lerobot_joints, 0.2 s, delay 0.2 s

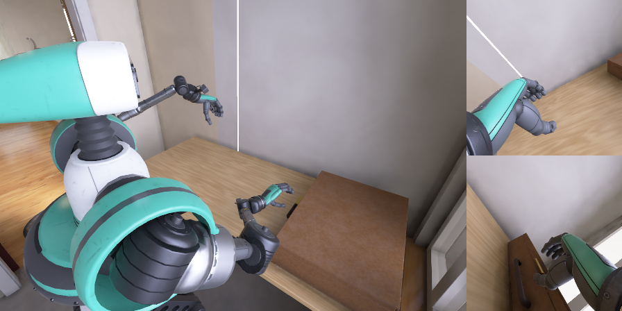R joints 52 2 -91 53 -42 -69 91, 632 2 120, 74 -37 -56, 66 25 71, 48, tips 15 15 124, 21 78 125, 4 78 125, -13 78 122, -27 81 109. L joints 42 73 -20 111 60 -73 46, 524 368 417, 22 -13 -97, -95 -27 -18, 61, tips 15 -9 124, 21 -85 125, 4 -85 125, -13 -85 122, -28 -88 109. Torso joints 342. Base. Camera -19 -452 785, 54 68 -50, 78 -62 -1
{"right_j1.pos": 51.9, "right_j2.pos": 1.8, "right_j3.pos": -91.4, "right_j4.pos": 52.5, "right_j5.pos": -42.0, "right_j6.pos": -68.6, "right_j7.pos": 91.2, "right_grip.pos": 50, "right_thumb_x.pos": 14.6, "right_thumb_y.pos": 15.3, "right_thumb_z.pos": 124.4, "right_index_x.pos": 20.9, "right_index_y.pos": 78.2, "right_index_z.pos": 125.3, "right_middle_x.pos": 3.7, "right_middle_y.pos": 78.2, "right_middle_z.pos": 125.4, "right_ring_x.pos": -12.7, "right_ring_y.pos": 78.5, "right_ring_z.pos": 121.7, "right_little_x.pos": -27.0, "right_little_y.pos": 81.1, "right_little_z.pos": 109.3, "left_j1.pos": 42.2, "left_j2.pos": 73.2, "left_j3.pos": -19.7, "left_j4.pos": 111.5, "left_j5.pos": 59.6, "left_j6.pos": -73.3, "left_j7.pos": 45.8, "left_grip.pos": 64, "left_thumb_x.pos": 14.9, "left_thumb_y.pos": -8.7, "left_thumb_z.pos": 124.3, "left_index_x.pos": 21.3, "left_index_y.pos": -85.3, "left_index_z.pos": 125.3, "left_middle_x.pos": 3.7, "left_middle_y.pos": -85.0, "left_middle_z.pos": 125.1, "left_ring_x.pos": -12.7, "left_ring_y.pos": -85.4, "left_ring_z.pos": 121.8, "left_little_x.pos": -27.7, "left_little_y.pos": -87.7, "left_little_z.pos": 109.3, "t1.pos": 342.2, "forward.pos": 0.0, "left.pos": 0.0, "turn_left.pos": 0.0}

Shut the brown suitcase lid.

{"right_j1.pos": 52.7, "right_j2.pos": 4.9, "right_j3.pos": -91.9, "right_j4.pos": 62.4, "right_j5.pos": -39.7, "right_j6.pos": -73.8, "right_j7.pos": 86.6, "right_grip.pos": 62, "right_thumb_x.pos": 14.6, "right_thumb_y.pos": 9.4, "right_thumb_z.pos": 124.4, "right_index_x.pos": 21.0, "right_index_y.pos": 84.9, "right_index_z.pos": 125.4, "right_middle_x.pos": 3.7, "right_middle_y.pos": 85.2, "right_middle_z.pos": 125.4, "right_ring_x.pos": -12.8, "right_ring_y.pos": 85.6, "right_ring_z.pos": 121.7, "right_little_x.pos": -27.1, "right_little_y.pos": 87.6, "right_little_z.pos": 108.9, "left_j1.pos": 42.1, "left_j2.pos": 73.2, "left_j3.pos": -19.7, "left_j4.pos": 111.5, "left_j5.pos": 59.6, "left_j6.pos": -73.2, "left_j7.pos": 45.9, "left_grip.pos": 64, "left_thumb_x.pos": 14.9, "left_thumb_y.pos": -8.5, "left_thumb_z.pos": 124.3, "left_index_x.pos": 21.3, "left_index_y.pos": -85.7, "left_index_z.pos": 125.3, "left_middle_x.pos": 3.7, "left_middle_y.pos": -85.2, "left_middle_z.pos": 125.1, "left_ring_x.pos": -12.6, "left_ring_y.pos": -84.8, "left_ring_z.pos": 121.8, "left_little_x.pos": -27.7, "left_little_y.pos": -87.3, "left_little_z.pos": 109.3, "t1.pos": 342.6, "forward.pos": 0.2, "left.pos": 0.0, "turn_left.pos": 0.0}
